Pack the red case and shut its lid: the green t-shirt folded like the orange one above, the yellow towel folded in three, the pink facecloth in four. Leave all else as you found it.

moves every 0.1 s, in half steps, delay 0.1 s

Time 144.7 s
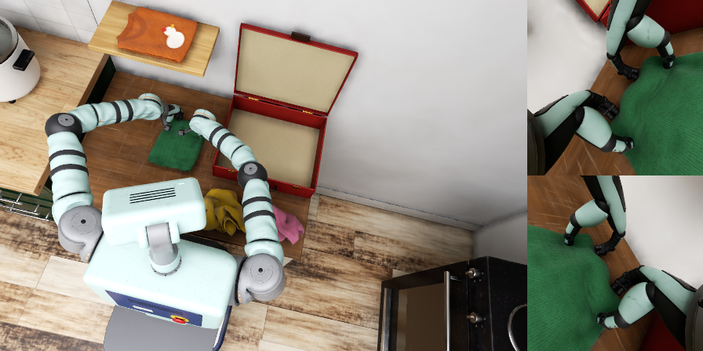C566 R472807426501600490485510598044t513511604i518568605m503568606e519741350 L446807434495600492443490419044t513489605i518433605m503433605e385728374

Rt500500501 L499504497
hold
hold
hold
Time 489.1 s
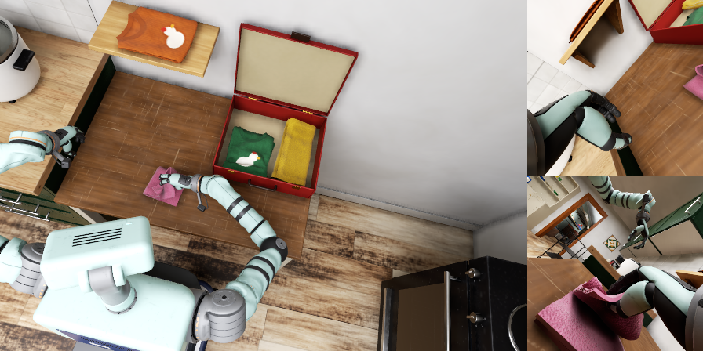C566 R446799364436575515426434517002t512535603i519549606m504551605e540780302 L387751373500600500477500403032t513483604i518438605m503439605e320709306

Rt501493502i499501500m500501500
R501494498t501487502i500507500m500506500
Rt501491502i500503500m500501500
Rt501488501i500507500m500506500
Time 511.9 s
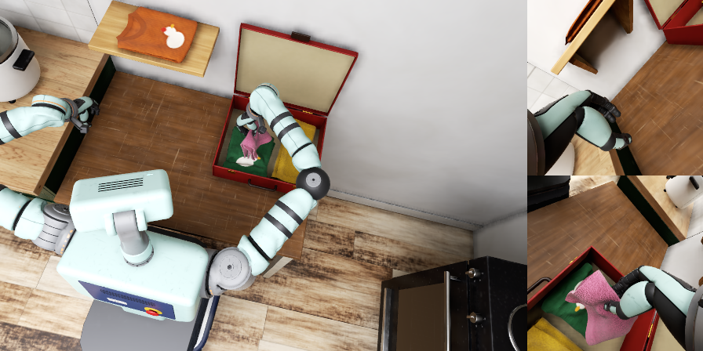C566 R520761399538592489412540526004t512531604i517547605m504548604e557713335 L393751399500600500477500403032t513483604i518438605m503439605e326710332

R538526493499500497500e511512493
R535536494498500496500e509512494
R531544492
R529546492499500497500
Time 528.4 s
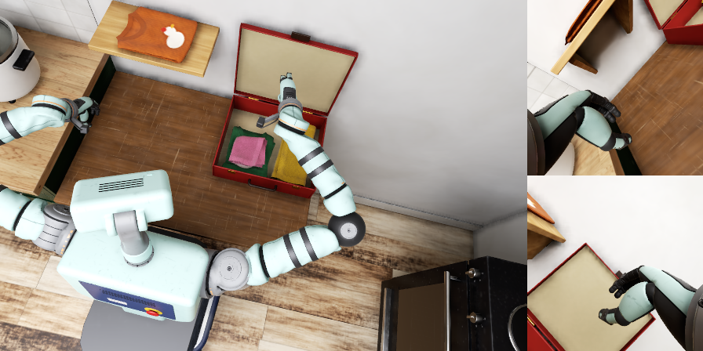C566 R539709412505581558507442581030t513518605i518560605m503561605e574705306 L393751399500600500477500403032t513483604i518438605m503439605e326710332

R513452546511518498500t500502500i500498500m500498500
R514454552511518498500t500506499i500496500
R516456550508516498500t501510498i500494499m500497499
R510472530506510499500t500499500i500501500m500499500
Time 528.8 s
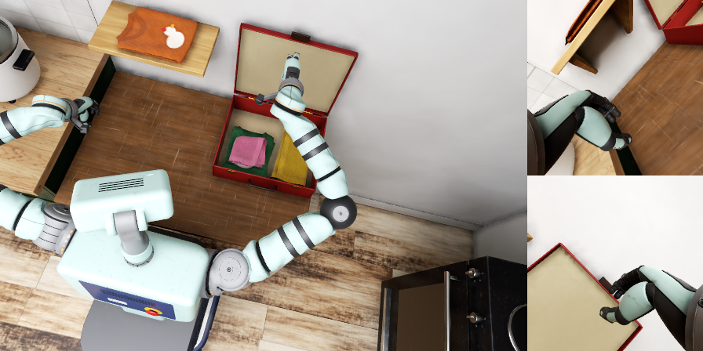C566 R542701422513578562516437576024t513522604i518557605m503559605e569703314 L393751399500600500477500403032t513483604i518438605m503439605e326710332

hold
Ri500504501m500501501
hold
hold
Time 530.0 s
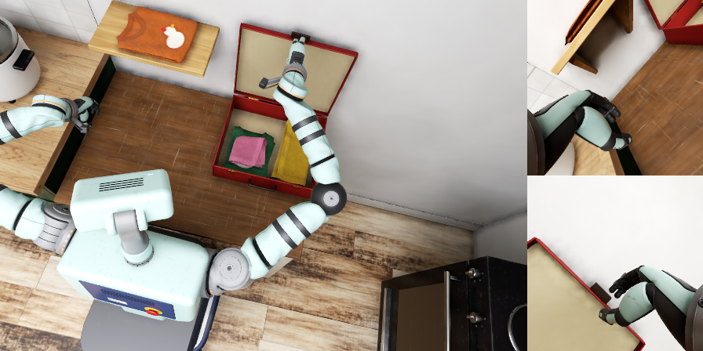C566 R546700436516572568517430570031t512518604i518561606m503561606e565706323 L393751399500600500477500403032t513483604i518438605m503439605e326710332

R514502535510500499500t500498500i500502500m500502500e485508524
R513504532508500498500
R512504529508500498500
R507500519
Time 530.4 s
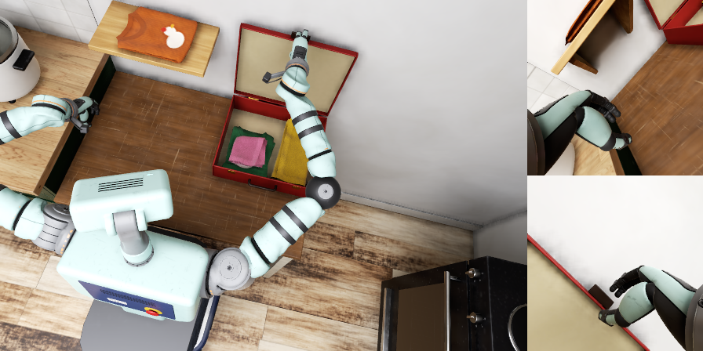C566 R549702444517567572516426565034t512516604i518563606m503563606e562708328 L393751399500600500477500403032t513483604i518438605m503439605e326710332

R502496504
R500496496
hold
hold
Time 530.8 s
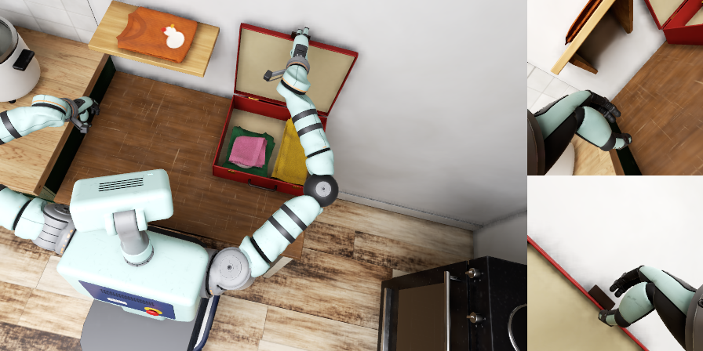C566 R549702446517566573516425564035t512516604i518563606m503563606e561709330 L393751399500600500477500403032t513483604i518438605m503439605e326709332

hold
R502502501t501496501i500503500m500503500
R501506506t501497501i500502500m500502500
R501508506501500498500t500493500i500506500m500506500
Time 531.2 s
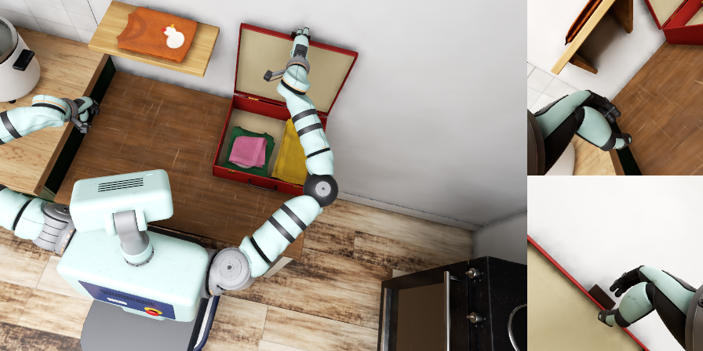C566 R550702446517566573516425564038t512514605i518564606m503565606e561709330 L393751399500600500477500403032t513483604i518438605m503439605e326710332

R500508504
R499504502
hold
hold
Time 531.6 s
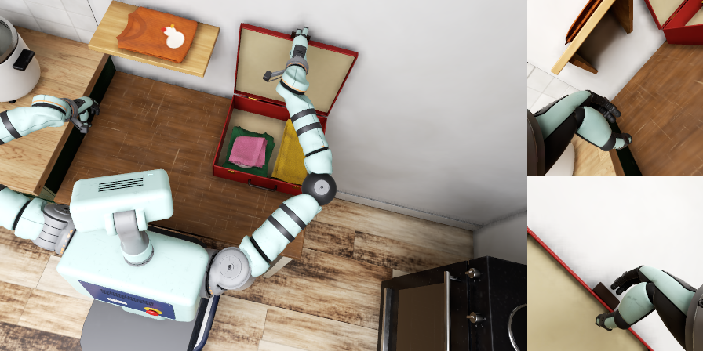C566 R549704448518566573515425564049t512509604i518570606m503570606e560711331 L393751399500600500477500403032t513483604i518438605m503439605e326710332

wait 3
R503498499
R502498501
R502496501
R502496501
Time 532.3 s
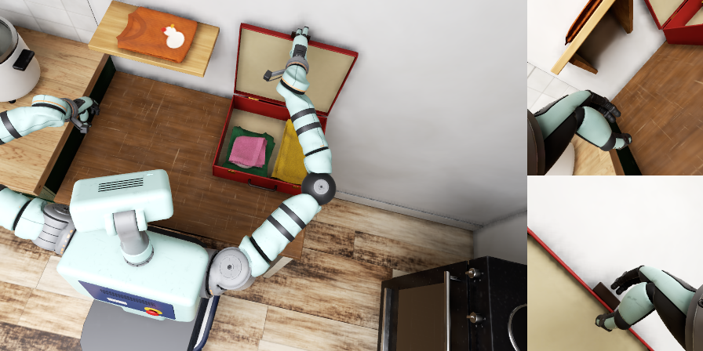C566 R550704448518566573515425564049t512508604i518570606m503570606e560711332 L393751399500600500477500403032t513483604i518438605m503439605e326710332

R502496501
R502498501
R502498501
R502496504
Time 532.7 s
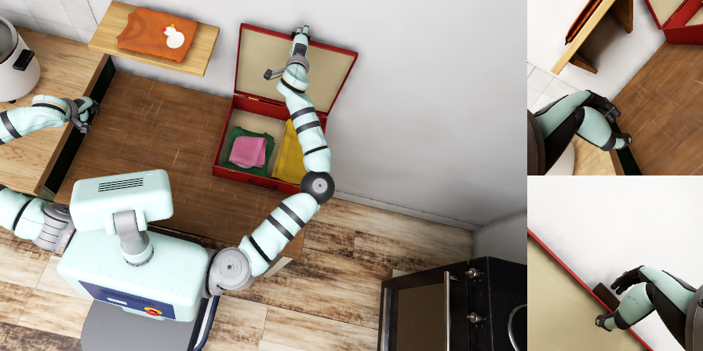C566 R550704450518566573515425564049t512508604i518570606m503570606e559711333 L393751399500600500477500403032t513483604i518438605m503439605e326710332

R501496503
R502498501
R502498501
R502498501
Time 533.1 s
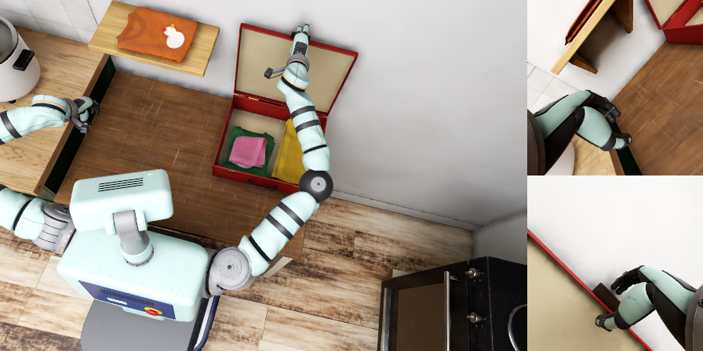C566 R550704451518566573515425564049t512508604i518570606m503570606e558711334 L393751399500600500477500403032t513483604i518438605m503439605e326710332

R502496501
R502496501
R502496501
R501498503
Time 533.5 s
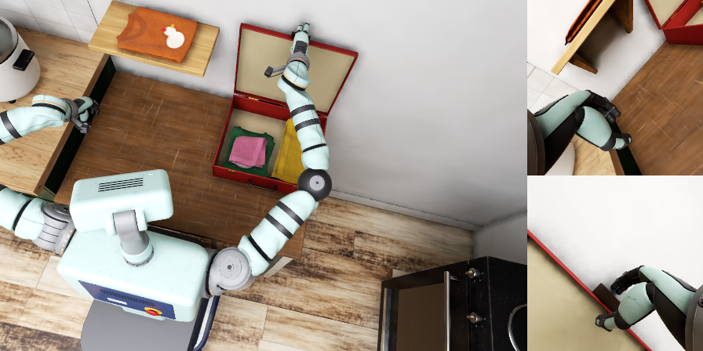C566 R550704452518566573515425564049t512508604i518570606m503570606e557711334 L393751399500600500477500403032t513483604i518438605m503439605e326710332

R501498503
R503498502
R502496501
R502496501
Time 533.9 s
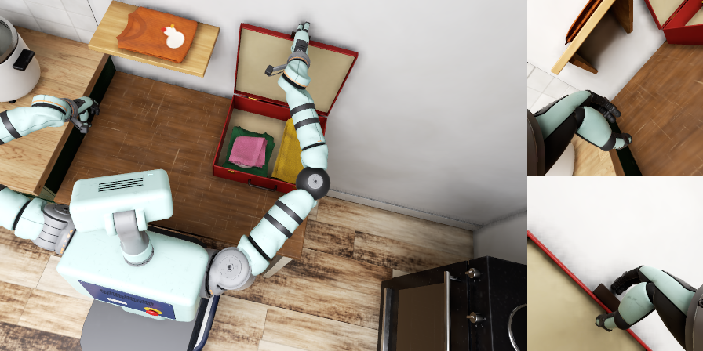C566 R551704453517566573515425564049t512508604i518570606m503570606e556711335 L393751399500600500477500403032t513483604i518438605m503439605e326710332

R502496501
R502498501
R502498501
R503498502
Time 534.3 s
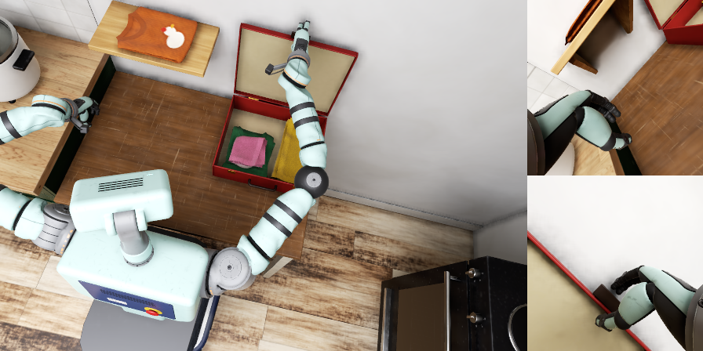C566 R551704454518566573515425564048t512508604i518569606m503570606e555711336 L393751399500600500477500403032t513483604i518438605m503439605e326710332

hold
hold
hold
R501502498i499502500m500501500
R499506497499500502500i499503500
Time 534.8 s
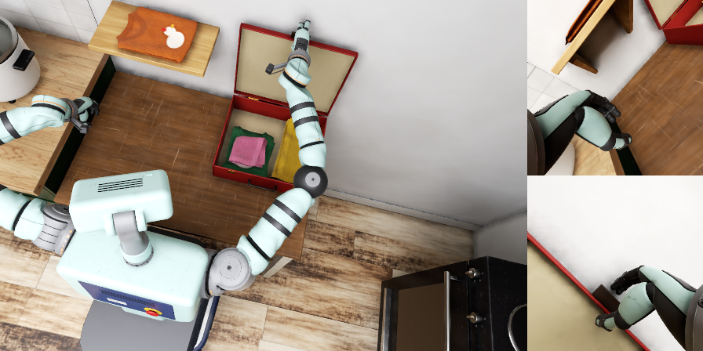C566 R551704454518566573515424564048t512508604i518568605m503569605e555711337 L393751398500600500477500403032t513483604i518438605m503439605e326710332

R499508497m500501500
R500508496497500501500
R500510496
R500510496i501502500
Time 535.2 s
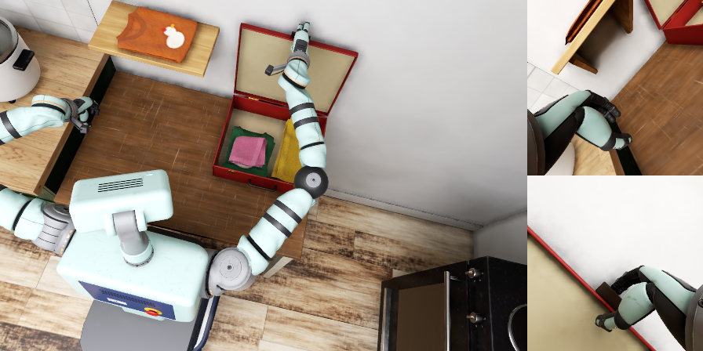C566 R551706454517566573515425565049t512508604i517570605m503570605e555712336 L393751399500600500477500403032t513483604i518438605m503439605e326710332

R500508496499500502500t501501500
R500506493496500502500
R500504493494500501500m500499500
R500498493494500501500t500503500i500498500
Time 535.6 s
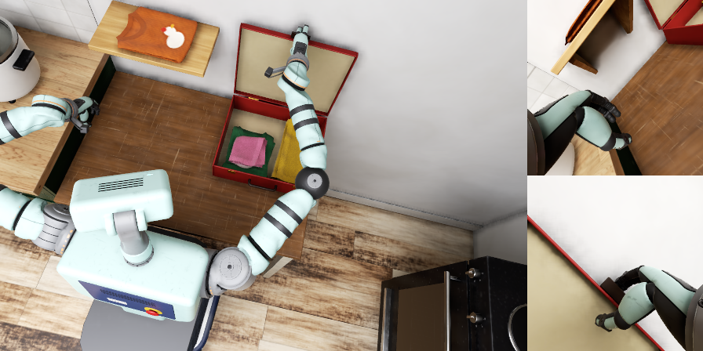C566 R551709454516568572516426566049t513509604i518571605m503570605e556712336 L393751399500600500477500403032t513483604i518438605m503439605e326710332

R498496492494500501500t500501500i499500500
R498494492494500501500t500502500i500499500
R500494493494500501500t500507500i500496500m500497500
R500494493493500500500t501513498i500491499m500495499
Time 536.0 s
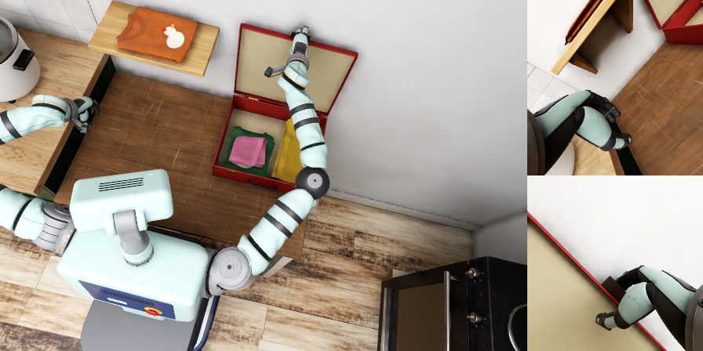C566 R550709453516571569517430569047t513510604i518571605m503569605e556711336 L393751399500600500477500403032t513483604i518438605m503439605e326709332

R500494493492500502500t501518497i500488499m500494499
R500494493493500503500t500496500i500498500m501500500
R500496493494500501500t499492501i500500501m500501500
R500496493494500501500t499489502i500503501
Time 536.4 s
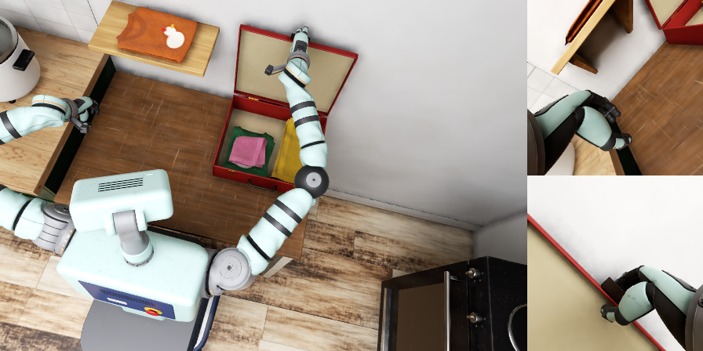C566 R550708452515575565517434573028t514524603i518563605m503564605e555709336 L393751399500600500477500403032t513483604i518438605m503439605e326709332

R500494493494500501500
R500492493494500501500
R500492493492500502500t500501500i500499499m500499500
R500494493492500502500t500501500
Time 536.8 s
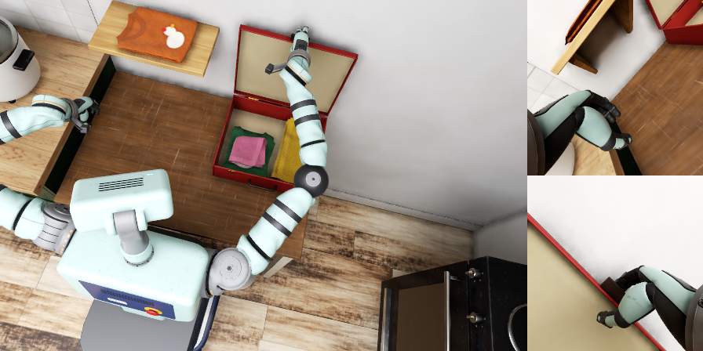C566 R550708451514578561518437576041t513513605i518567606m503566605e554708336 L393751399500600500477500403032t513483604i518438605m503439605e326710332

R499494494494500501500i500498500
R499494494494500501500i500498500
R500494493494500501500i500499500
R500494493494500501500i500498500
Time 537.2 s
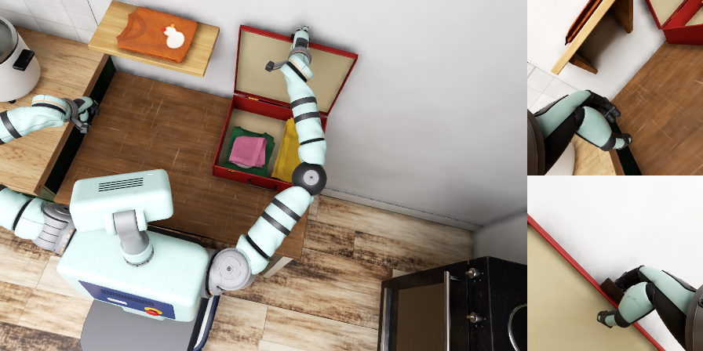C566 R550707450513581557518442579039t513514605i518566605m503565605e553707337 L393751399500600500477500403032t513483604i518438605m503439605e326709332

R500494493493500503500t500501500i500499500
R500494493493502503500t500504500i500498500
R500494493494500501500t500508499i500495499m500498500
R500494493494500501500t500500499i500499500m500499501
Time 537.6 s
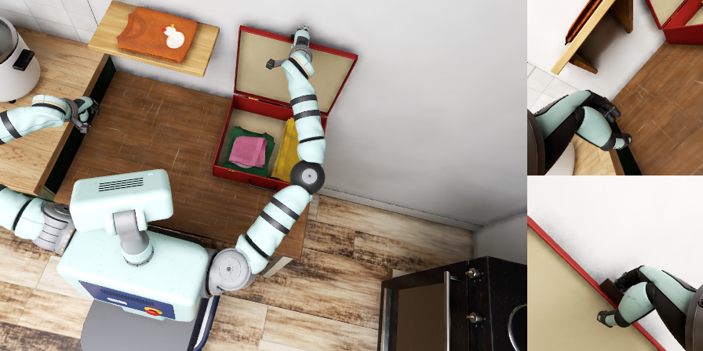C566 R550707449512585552520447582037t513515605i518564605m503565605e551706337 L393751399500600500477500403032t513483604i518438605m503439605e326709332

R500494493493500500500t500499500
R500496493493500500500m500499500
R500496493493500503500i500499500
R499494494493500503500i500499500
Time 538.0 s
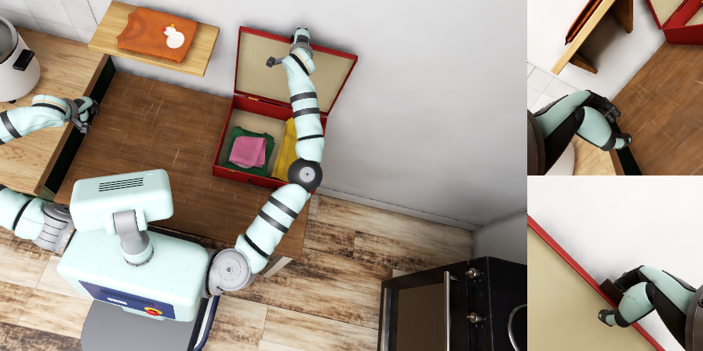C566 R550706449512587548520451585036t513516604i518564605m503564606e549705338 L393751399500600500477500403032t513483604i518438605m503439605e326709332

R500494493494500501500
R500494493494500501500m500499500
R500494493494500501500t500501500i500499500
R499494494494500501500t500503500i500498500
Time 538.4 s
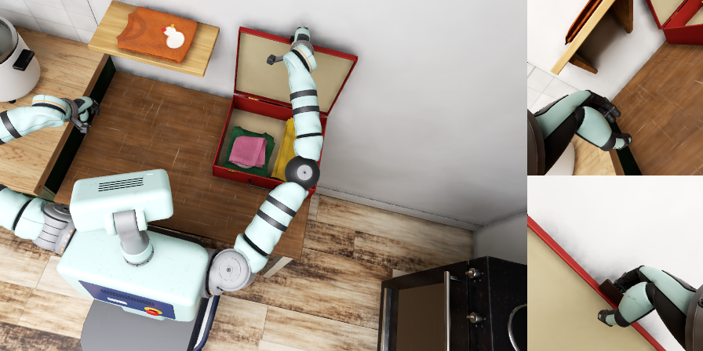C566 R549706448510590543521456587035t513516604i518563605m503563605e547704340 L393751399500600500477500403032t513483604i518438605m503439605e326709332

R500496493494500501500t500501500i500499500m500499500
R500496493493500503500
R500494493492500502500i500499500m500499500
R500494493493502500500
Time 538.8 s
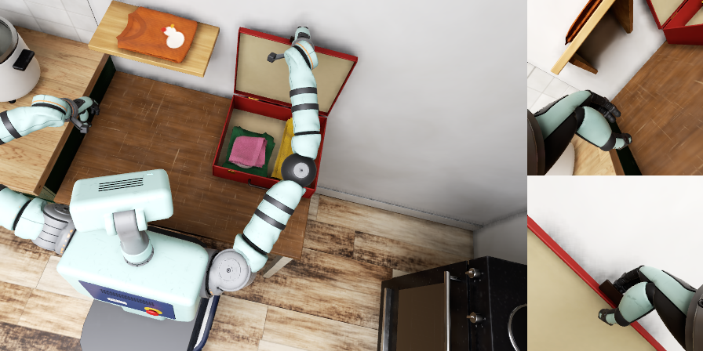C566 R549706447509591539521460589033t513517605i518562605m503563605e545703341 L393751399500600500477500403032t513483604i518438605m503439605e326709332

R502494494494502501500t500501500m500499500
R502496494494500501500
R500496493494500501500m500499500
hold
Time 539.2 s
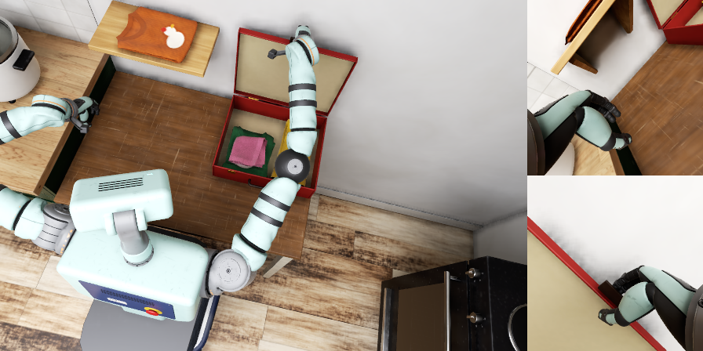C566 R549705447508594534522465591032t513517605i518562605m503562605e540702343 L393751399500600500477500403032t513483604i518438605m503439605e326709332

Rm500499500
R500496496500500500500
Rm500499500
hold
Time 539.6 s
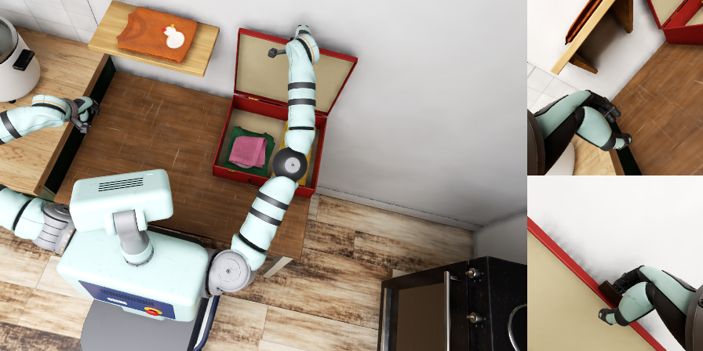C566 R549705447508594533522466592032t513518605i518562605m503562605e539701343 L393751399500600500477500403032t513483604i518438605m503439605e326709332

hold
hold
R502498494
R501500491
hold
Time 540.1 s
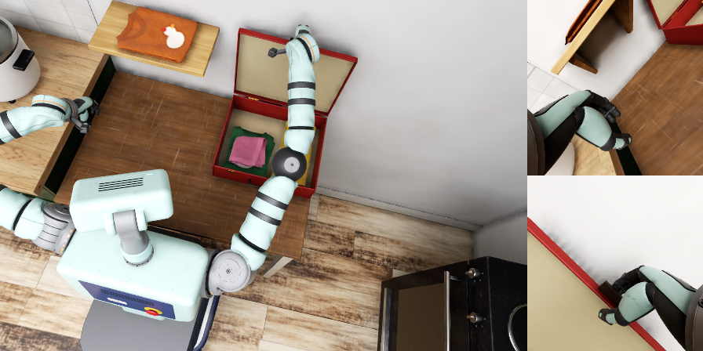C566 R549705447508594533522466591031t513518605i518562605m503562606e540701343 L393751399500600500477500403032t513483604i518438605m503439605e326709332

hold
R502498494
hold
R500496496t500501500i500499500
R500494496497500501500t500505499i500496499m500498499
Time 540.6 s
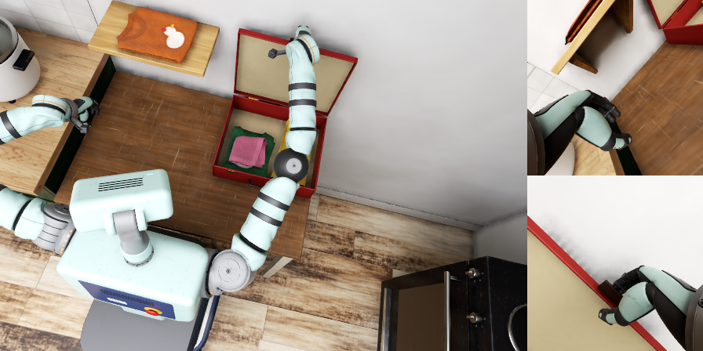C566 R549705446508594533522466591031t513518605i518561605m503562606e540701343 L393751399500600500477500403032t513483604i518438605m503439605e326709332

R500492496494498501500t500508498i500494499m500497499
R500492496494498501500t501511498i500493499m500496499
R500496496496500500500t500505499i500497499
Rt500505499i500497499
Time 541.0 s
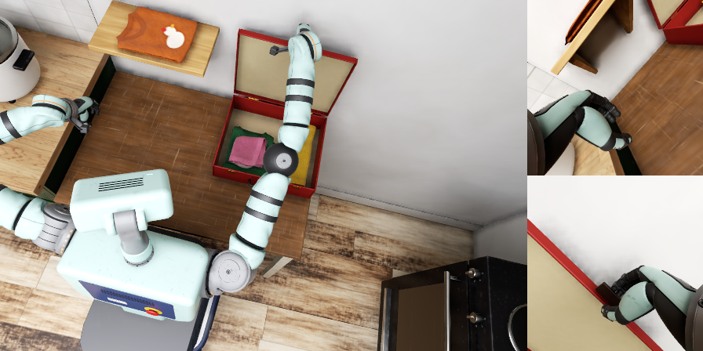C566 R549704447507595529521470593018t513527603i518556604m503558605e530699346 L393751399500600500477500403032t513483604i518438605m503439605e326709332

R498500492t500499500i499500500
R500500488499500502500t500502500i500498500 L500496496
hold
Rt500504499i500495499m500497499
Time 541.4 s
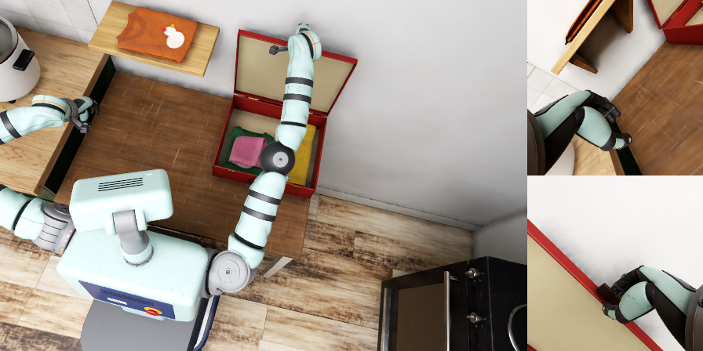C566 R549704446506596528522471593016t513528603i517555604m503557604e531699346 L393751399500600500477500403032t513483604i518438605m503439605e326710332

Rt500504499i500495499m500496499
R500500493498500499500t500501500i500498500m500497500
R499500490t500502500i500498500m500498500
R499500487497498501500t500499501i500500501m500500501e477496507
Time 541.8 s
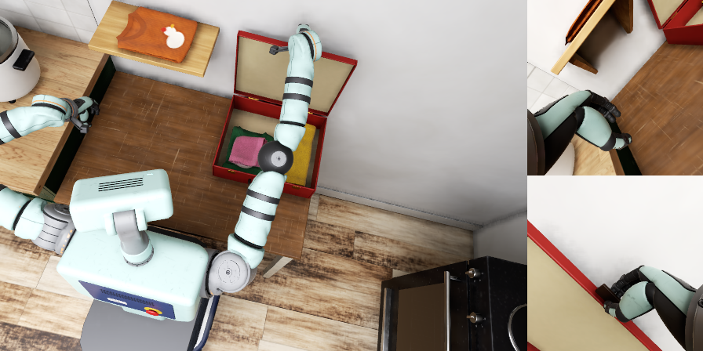C566 R549704446506596528521472594010t513531602i518552604m503554604e530699346 L393751399500600500477500403032t513483604i518438605m503439605e326710332

Rt500502500i500498500m500499500
R498496492500500500500i500498499
Rt500505499i500495499m500497500
Rm500497500
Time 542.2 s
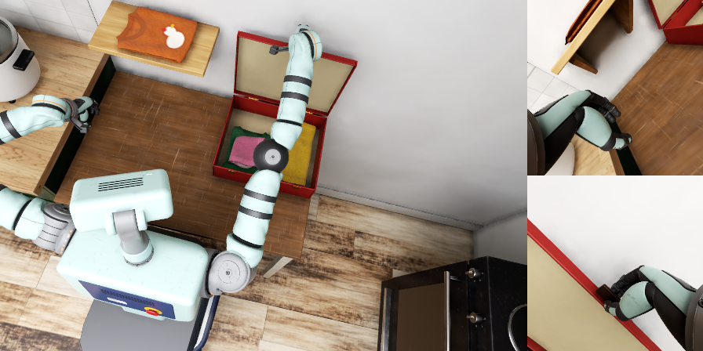C566 R549704446506596526521473594008t513532602i518551604m504553604e527699347 L393751399500600500477500403032t513483604i518438605m503439605e326710332

Rt500500501i500499500m500498500
Rt500502499i500497499
Rm500499500
Rt500504499i500495499m500497500
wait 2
Rt501505499
Ri499495499m500498499
Rt501506498
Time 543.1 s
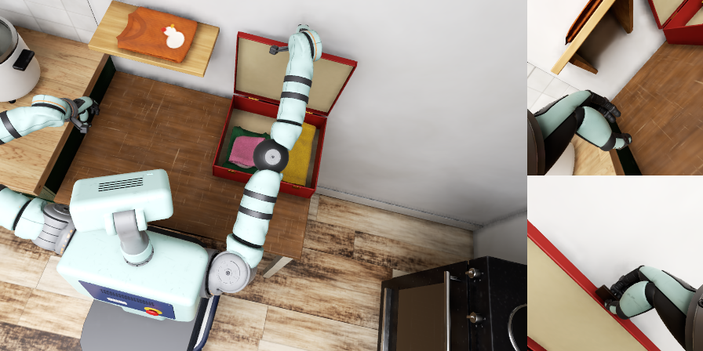C566 R549704445506596526521473594002t513534603i518548605m503549605e527699347 L393751399500600500477500403032t513483604i518438605m503439605e326710332

Rm500497499
Ri500494498
Rt500506498
hold
R503498492e522506495
R501496487503500499500
R500500481
R500500478
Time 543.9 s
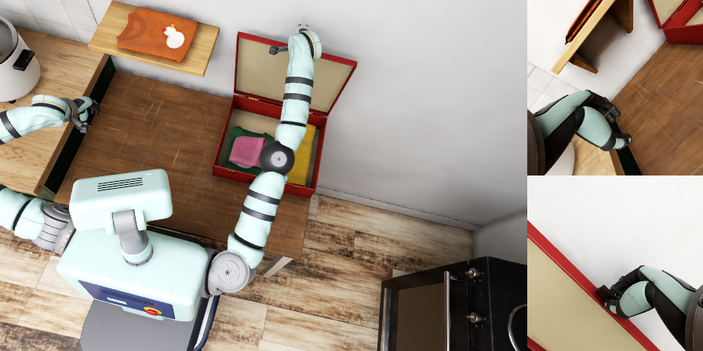C566 R549704445507596527521472594002t513534603i518548605m503549605e533699345 L393751399500600500477500403032t513483604i518438605m503439605e326710332

R500498478503498499500
R500498481504498500500
R501498484
R501498484503500499500
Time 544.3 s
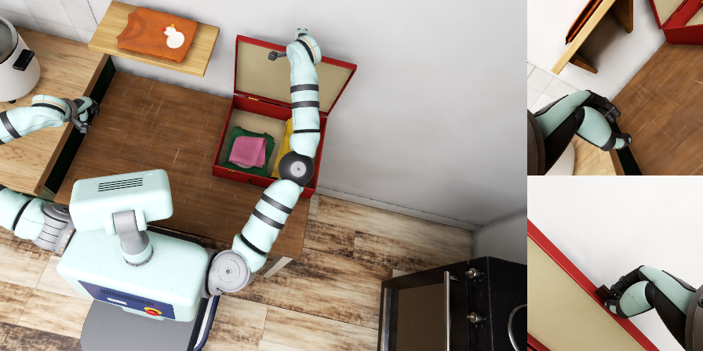C566 R548704442507595529520470593002t514534603i518548605m503549605e544700340 L393751399500600500477500403032t513483604i518438605m503439605e326710332

R501498484503500499500
R501498484504500500500
R501498484
R501498484
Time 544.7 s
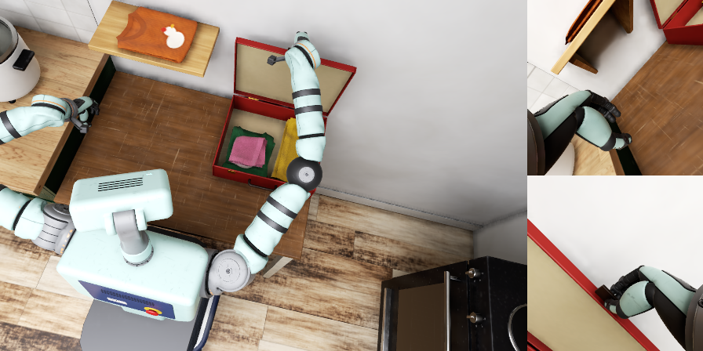C566 R548705439507595532520468592002t514534603i518548605m503549605e550700335 L393751399500600500477500403032t513483604i518438605m503439605e326710332

R502498485503500499500
R502498485
R501498484503500499500
R501498484
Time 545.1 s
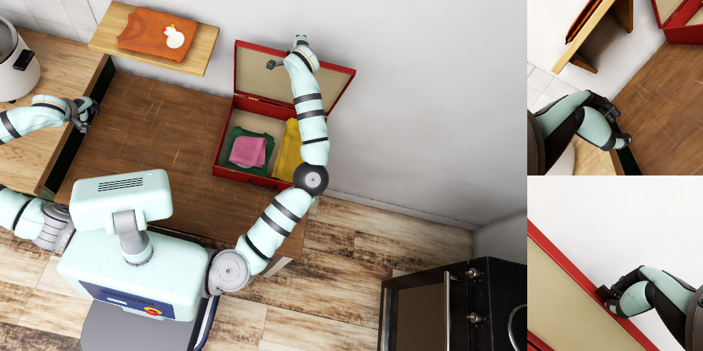C566 R547705437508594533520466592002t514534603i518548605m503549605e553700333 L393751399500600500477500403032t513483604i518438605m503439605e326710332

R502498485504500500500
R502498485
R500498486
R500498486503500499500
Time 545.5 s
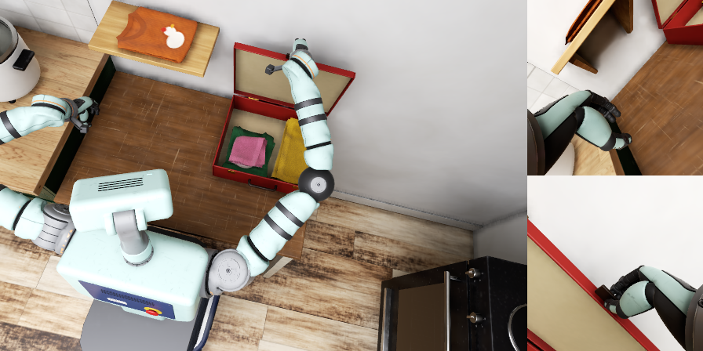C566 R547705434508593535520464591002t514534603i518548605m503549605e557701330 L393751399500600500477500403032t513483604i518438605m503439605e326710332

R502498485
R502498485503500499500
R501500484503500499500
R501500484503500499500
